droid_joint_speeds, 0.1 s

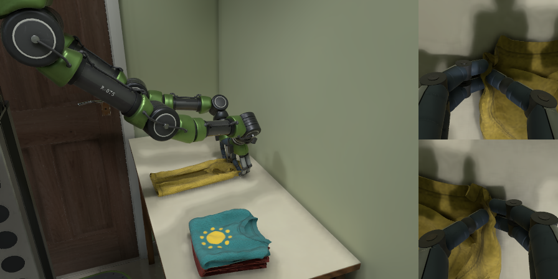R joints -9 42 40 41 -80 78, 700 -52 16, 13 2 -99, 20 -98 0, 0, tips 0 -7 141, 12 9 144, -12 11 144. L joints -8 41 41 40 -80 78, 698 60 16, 12 -1 -99, -19 -98 -1, 0, tips 0 6 141, 12 -8 144, -12 -8 144. Torso joints 638. Base. Camera 159 -1063 649, 34 85 -40, 92 -38 -2

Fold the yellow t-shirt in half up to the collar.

[0.00, -0.03, 0.10, -0.01, -0.05, 0.04, 1.00, 0.000, 0.000, 0.000, 0.000, 0.000, 0.000, 0.000, 0.000, 0.000, 0.03, -0.14, 0.29, 0.08, -0.07, 0.02, 1.00, 0.000, 0.000, 0.000, 0.000, 0.000, 0.000, 0.000, 0.000, 0.000, 0.000, 0.000, 0.000, 0.00]
